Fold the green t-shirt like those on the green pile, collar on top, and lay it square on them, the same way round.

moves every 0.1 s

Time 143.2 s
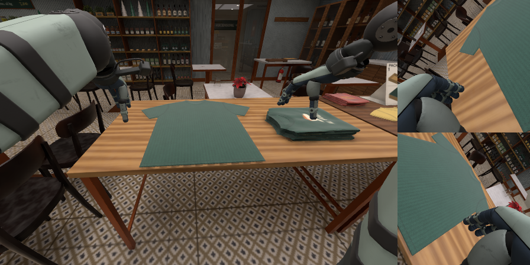C533 R568536341500600499465501594080t513490603i518589604m503590605r489590602e548504267 L448539345500600500535500406080t513510603i518411604m503411605r489410602e454513251 E479533

R499499499 L499499498
E507510
E524535
L500500499 E546568
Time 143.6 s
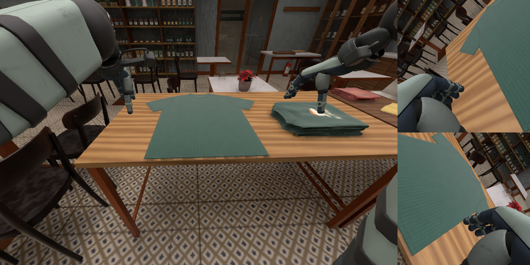C537 R573534338500600499470501595080t513490603i518589604m503590605r489590602e550503266 L454537348500600500530500405080t513510603i518411604m503411605r489410602e455511254 E482537

E564593
E569600
E559585
R499499498 E537555
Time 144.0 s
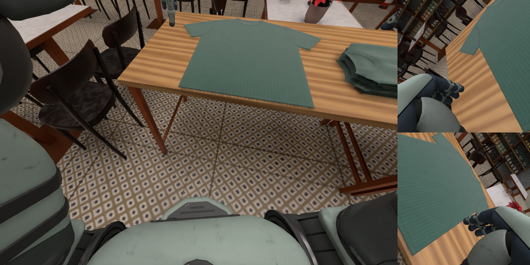C559 R599528321500600499496501600080t513490603i518589604m503590605r489590602e558496257 L487530362500600500504500400080t513510603i518411604m503411605r489410602e463504271 E498560

hold
hold
hold
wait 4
R499500499
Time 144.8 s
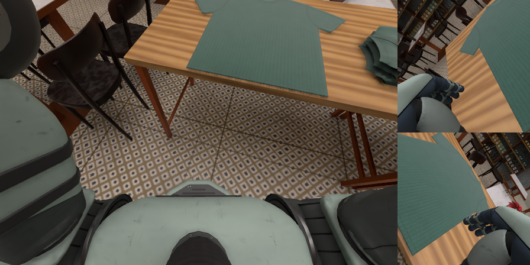C563 R603527318500600499500501600080t513490603i518589604m503590605r489590602e559495256 L492530364500600500500500400080t513510603i518411604m503411605r489410602e465504274 E500563

Re498498505
hold
Re495493505 Le497491500
Re493490505 Le496488500
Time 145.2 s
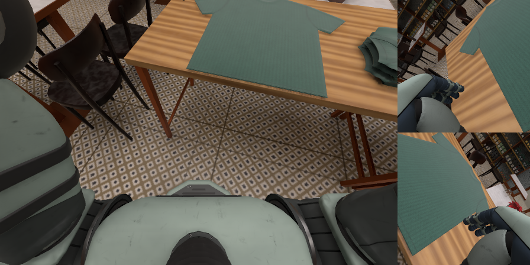C563 R603528318500600499500501600080t513490603i518589604m503590605r489590602e558495257 L492531364500600500500500400080t513510603i518411604m503411605r489410602e464503274 E500563

Re492488507 Le495486500
Re493489507 Le495487500
R500500499e493488508 L499501499e495485500
Re492486509 Le494483501
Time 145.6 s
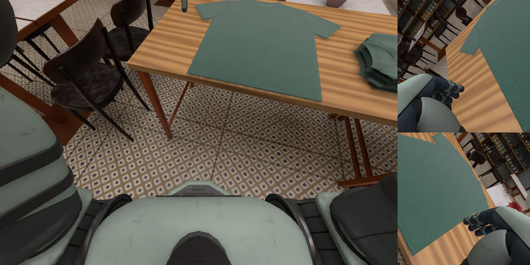C563 R603534318499600499500501600080t513490603i518589604m503590605r489590602e555496260 L492537364500600500500500400080t513510603i518411604m503411605r489410602e462502273 E500563

Re491485509 Le494482502
Re492485509 Le494482502
Re492484510 Le495481503
R499500499500500499500e493483511 Le494480503
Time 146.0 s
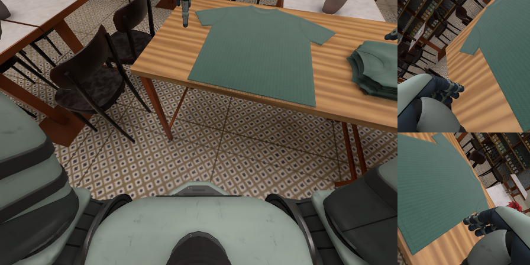C563 R603542318499600499500501600080t513490603i518589604m503590605r489590602e551497264 L492545364500600500500500400080t513510603i518411604m503411605r489410602e460502274 E500563

R500500499e494483511 Le495480504
Re495483511 L499500498e495480504
Re496483510 Le496480504
R499499498e497483510 Le496481505
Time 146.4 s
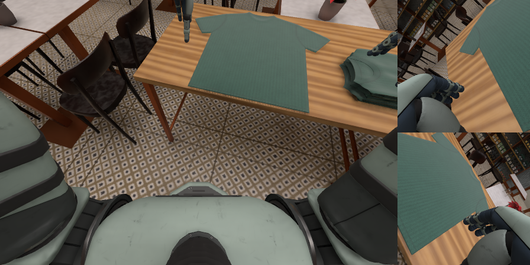C563 R603551318500600499500501600080t513490603i518589604m503590605r489590602e549498267 L492554364500600500500500400080t513510603i518411604m503411605r489410602e457502275 E500563

R499499498e498483510 L499499499e497482506
Re498484510 Le497482506
Re499484511 Le497482506
R500499499e500484510 Le498482507
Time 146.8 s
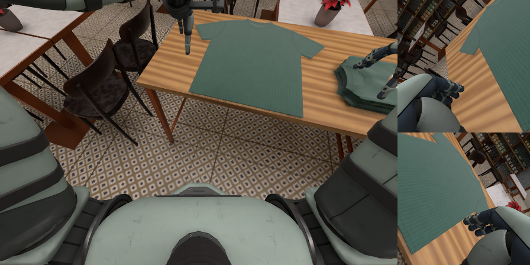C563 R603560318500600499500501600080t513490603i518589604m503590605r489590602e548500271 L492563364500600500500500400080t513510603i518411604m503411605r489410602e456503277 E500563

Re500483510 Le498482507
Re501484511 Le498483508
Re501484511 L500499498e499483508
R499499498e502484510 Le500483508
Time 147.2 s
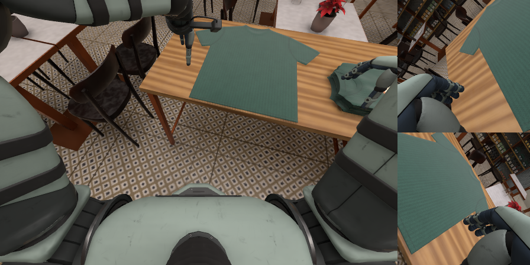C563 R603569318500600499500501600080t513490603i518589604m503590605r489590602e549502275 L492572364500600500500500400080t513510603i518411604m503411605r489410602e455505280 E500563

Re502484510 Le500483508
Re503485510 Le500484508
Re503486510 Le500485508
Re503488509 Le500488507
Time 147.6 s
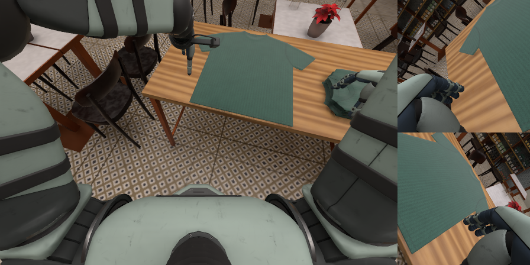C563 R603578318499600499500501600080t513490603i518589604m503590605r489590602e550504279 L492581363500600500500500400080t513510603i518411604m503411605r489410602e456507283 E500563

Re502491507 Le500491506
Re502493506 Le500493505
R499498499e502494505 L499498498e501494504
Re501495504 Le501495503
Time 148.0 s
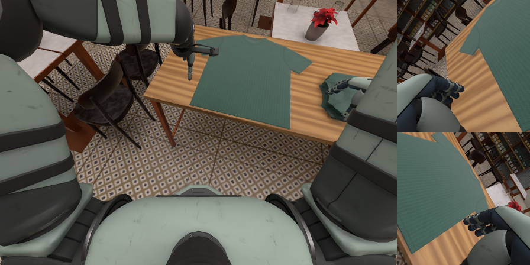C563 R603583318499600499500501600080t513490603i518589604m503590605r489590602e552506281 L492586363500600500500500400080t513510603i518411604m503411605r489410602e456508284 E500563

hold
hold
hold
hold
hold
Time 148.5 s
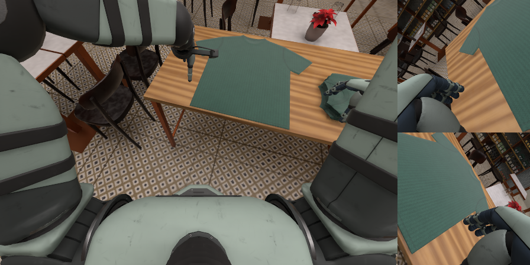C563 R603584318499600499500501600080t513490603i518589604m503590605r489590602e552506282 L492587363500600500500500400080t513510603i518411604m503411605r489410602e456508285 E500563

B504501496
B512503488
R499499500 B521506480
L498501503 B528508473
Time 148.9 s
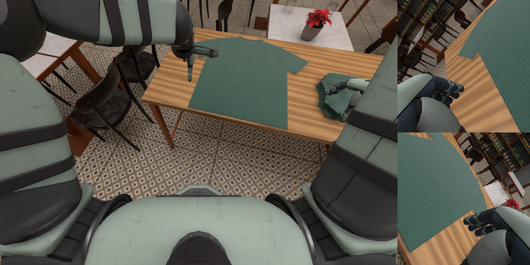C562 R602583319499600500500500600080t513490603i518589604m503590605r489590602e551506284 L492586364500600501500501400080t513510603i518411604m503411605r489410602e456508286 E500563

B535509466
B541510459
B547512453
B551513449
